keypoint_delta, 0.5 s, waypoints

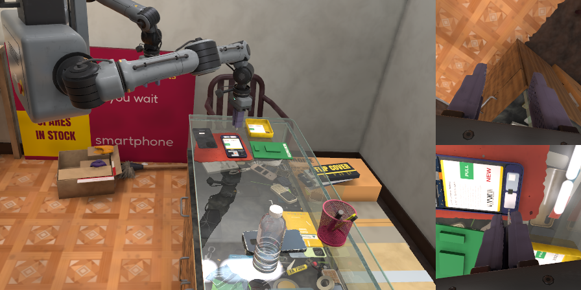R 141 693 1383, 0 100 0, -44 0 90, 9. L -235 662 1649, 0 100 -1, 83 0 56, 50. Base. Camera 1723, 5 50 87, 100 -9 0

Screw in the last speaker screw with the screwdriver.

R489499491508499525493499475 L500500500 B500500500
